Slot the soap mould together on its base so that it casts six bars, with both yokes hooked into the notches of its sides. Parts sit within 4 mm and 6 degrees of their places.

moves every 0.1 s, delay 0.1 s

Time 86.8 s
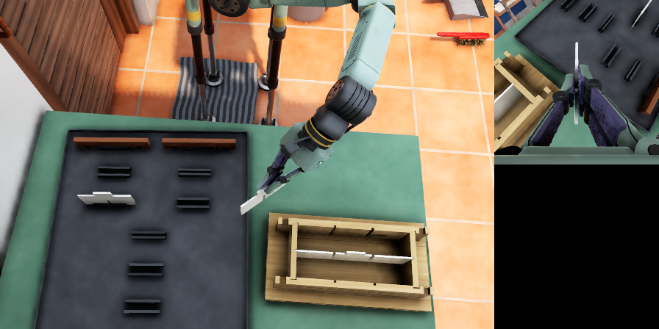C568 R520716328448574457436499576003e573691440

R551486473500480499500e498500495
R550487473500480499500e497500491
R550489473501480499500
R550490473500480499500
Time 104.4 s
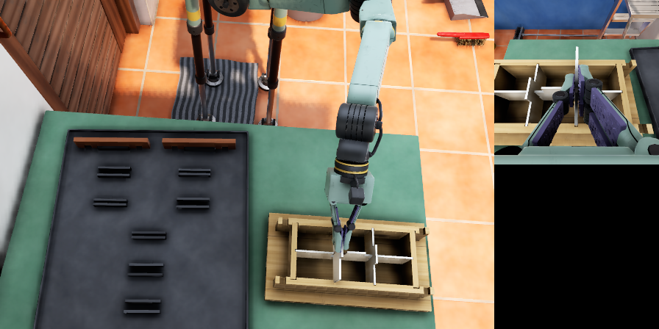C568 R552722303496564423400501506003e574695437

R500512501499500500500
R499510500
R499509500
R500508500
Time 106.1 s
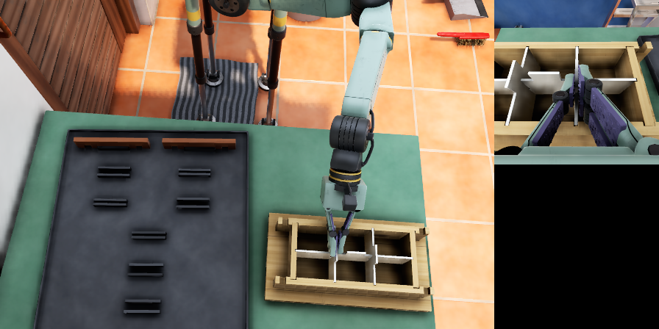C568 R552735303496563422400501506003e576701438

R500500500500500500510
R500500500500500500509
hold
hold
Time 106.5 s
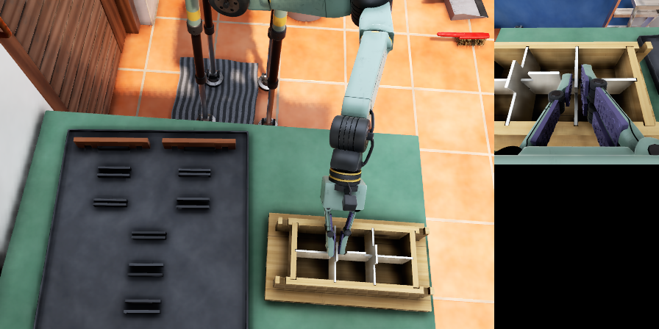C568 R552735303496563422400501506015e576701438

hold
hold
R499484501500501500500
R498469502500503500500
R492462510500509500500
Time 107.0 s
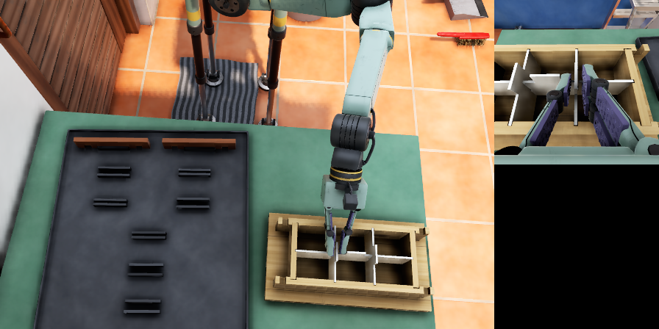C568 R552731303495563422400501507015e576700438

R484469519500516500500
R478477526500520501500
R475487529501520500500
R473495531501520500500
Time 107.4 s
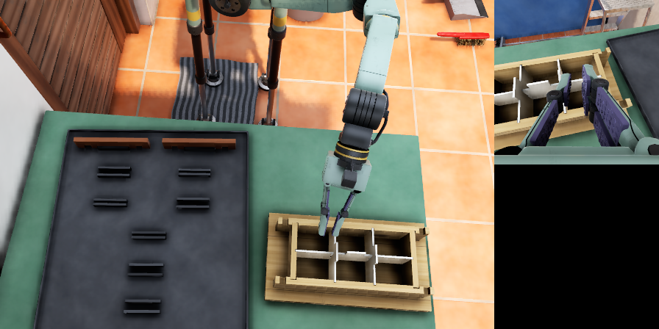C568 R544719313476563426405501532015e578702444

R471499533501521500500
R472502534501521500500
R470504535501521500500
R470507536501521501500
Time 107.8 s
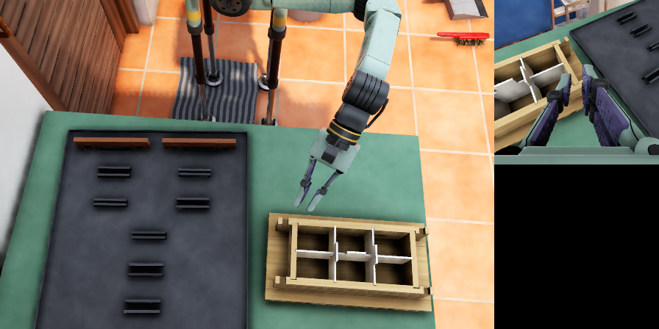C568 R532719327456564437418501558015e581709448

R470508535501521500500
R470509536501521500500
R471510536501521500500
R471512537501521500500
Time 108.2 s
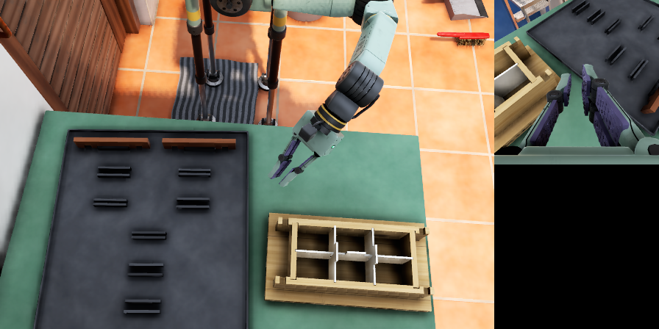C568 R521722340442564450435501576015e582715450

R471513535501521500500
R471513535501521500500
R471513535501520500500
R472514534501520500500
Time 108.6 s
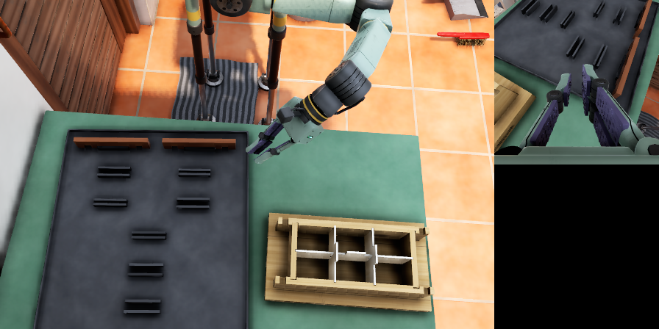C568 R510727355430565469460501592015e583723450

R474515533501521499500
R477515529501520499500
R480513525501518500500
R485511518501515500500
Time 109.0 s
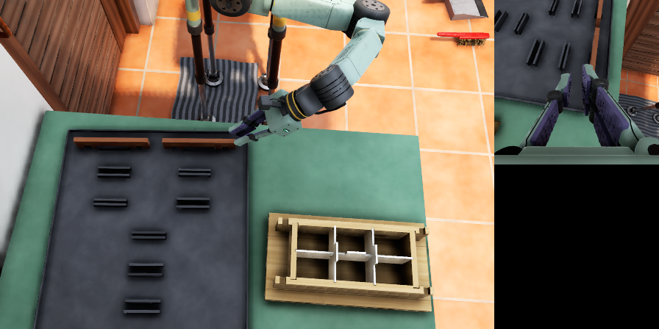C568 R498733369425565492490501599015e581731447

R491509511501511500500
R496505506500506500500
hold
hold
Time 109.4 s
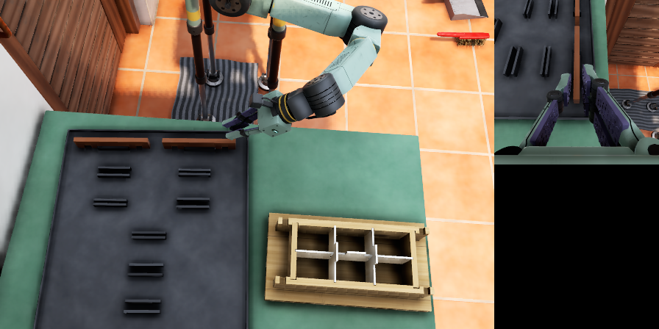C568 R496735372424565500500500600015e581733445

hold
Re501493500
Re503481506
Re505465512
R500500500e503456513
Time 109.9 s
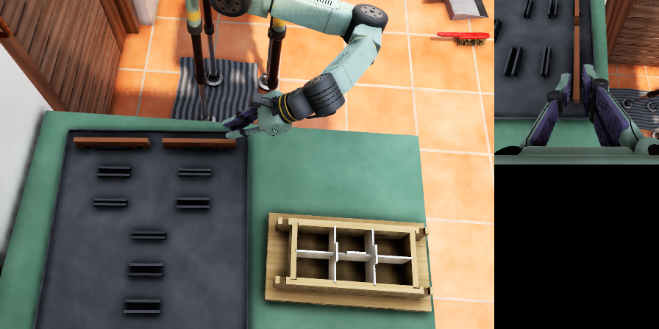C568 R496735372424566500500501600015e581730446

R500500500500500500500e501456513
R500501500e498460510
Re496459510
R500499500500500500500e494460509
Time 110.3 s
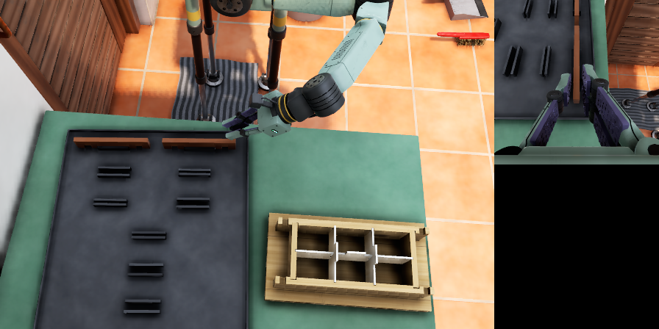C568 R496735372425566500500500600015e582712451

Re492461508
R500500500e490462506
Re491469505
hold
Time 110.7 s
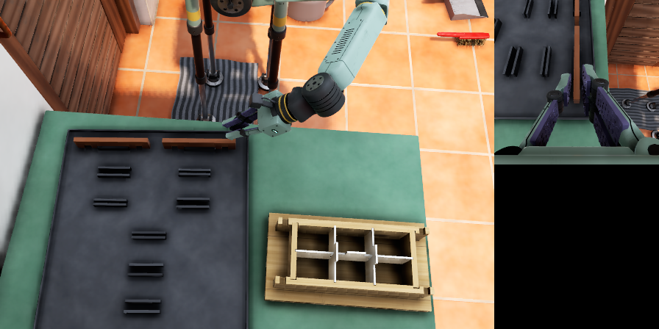C568 R496735372425566500500500600015e579696454

hold
hold
R501513500500500500515e505516498
R501527500e508527496
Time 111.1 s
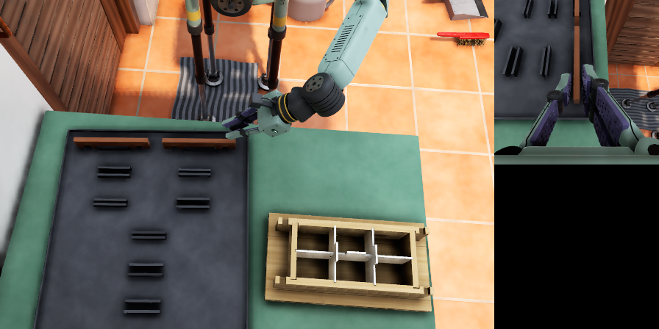C568 R496735372425566500500500600015e578692455

R500532500e507524497
R500529500e504515498
R500522500
R500515500
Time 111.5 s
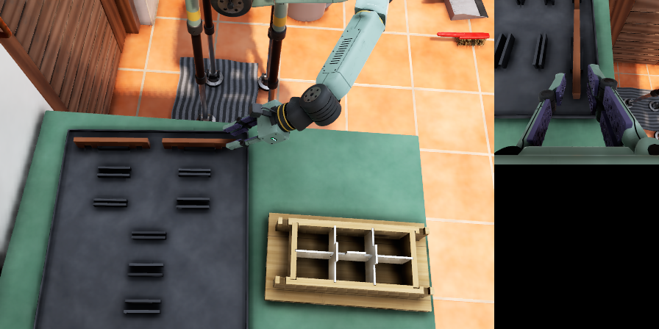C568 R496748372424565500500500600030e580702454

R500508500
R500503500
hold
hold
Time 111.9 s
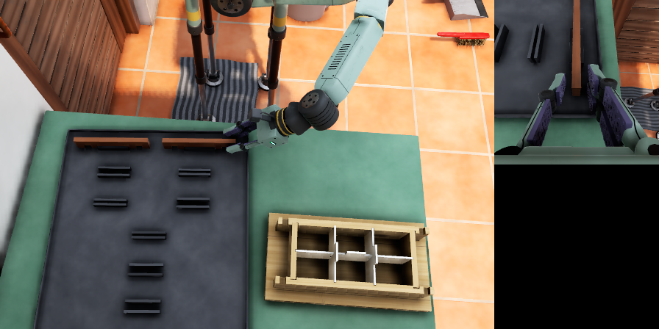C568 R496751372425566500500500600030e581703453

R500500500500500500470
hold
hold
hold
hold
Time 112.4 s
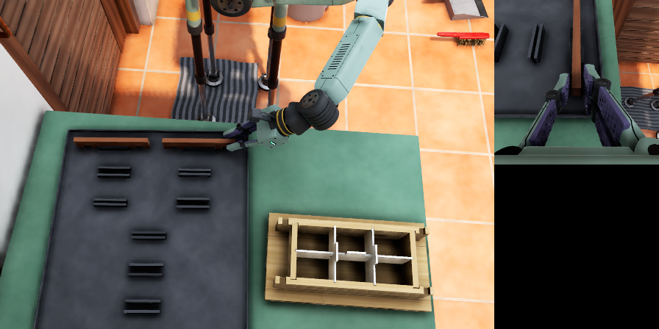C568 R496751372424566500500500600012e581703453

hold
hold
hold
hold
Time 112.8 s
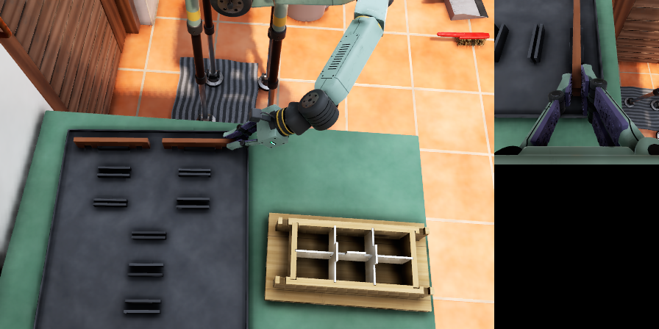C568 R496751372424566500500500600012e581703453

hold
R502484499500498500500
R506469497500495500500
R519463490500489500500
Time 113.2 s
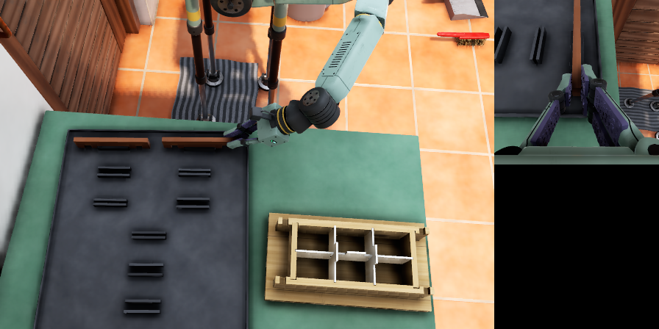C568 R497745371425566498497500600011e580700455

R533467483500483500500e497481523
R544471477500480501500e497482523
R547476475500480501500
R548479474500480500500e500497514
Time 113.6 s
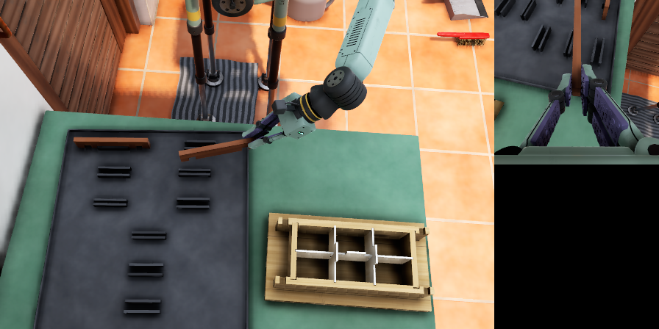C568 R513733363427566479472500596011e579693464

R551481474500480500500e501503510
R550484475499481500500
R551485474499481500500
R551486474500481500500e499497500
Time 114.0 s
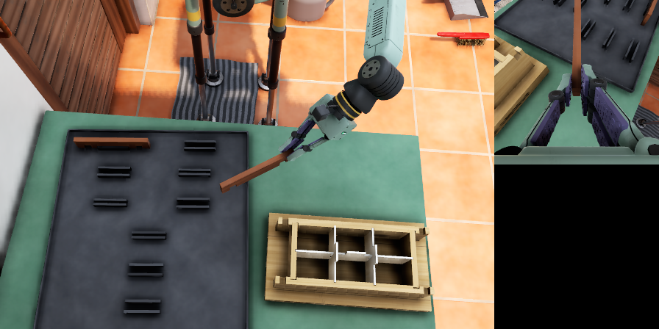C568 R532726353435565462449500586011e579694466

R552487473500481500500e501502497
R553488473500481500500
R552489474499481500500
R552490473499480499500
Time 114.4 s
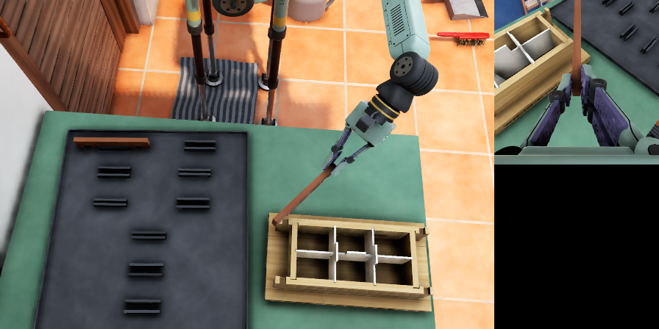C568 R556720341449565444426499567011e579692464

R553492473500480499500e499500488
R552493473500480500500
R554496473499479500500
R553499473499479499500
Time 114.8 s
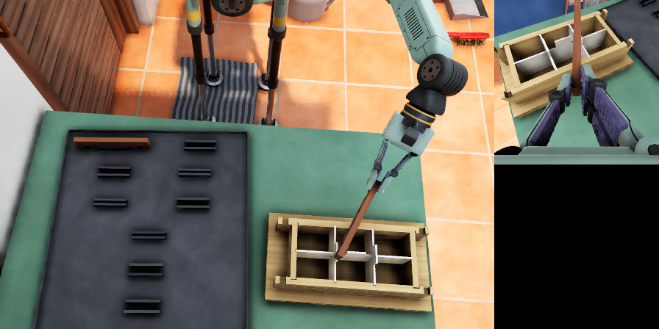C568 R576717331464566434412499547011e578692460

R550501475499480499500
R544506478500481499500
R539511481500482499500
R527516486499485499500
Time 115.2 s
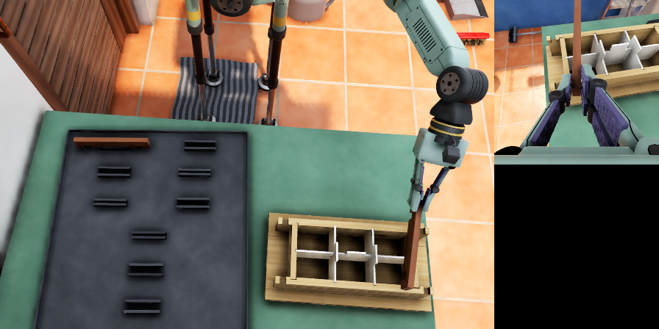C568 R595719322484566426402499521011e577691452

R516518491499489499500
R507514496500494500500
R502509499
hold
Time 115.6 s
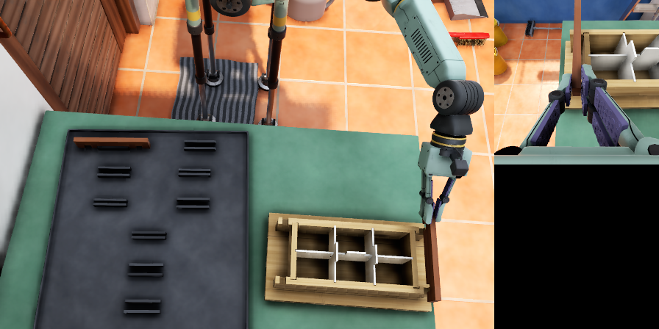C568 R602725318494566425400500507011e576691450

hold
hold
R499504500499499499500
R498509500
R499510500499499499500
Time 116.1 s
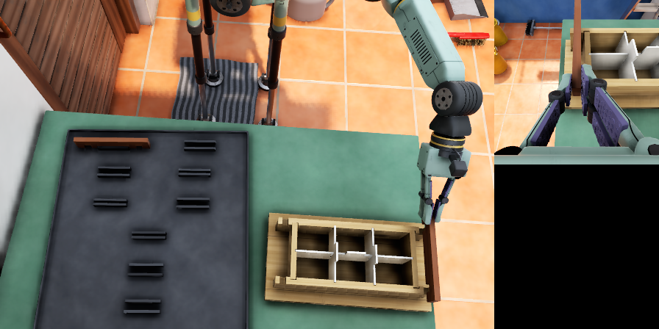C568 R602726318495565424400500507011e576691450

R500508500
R500509500
R500509500
R500508500
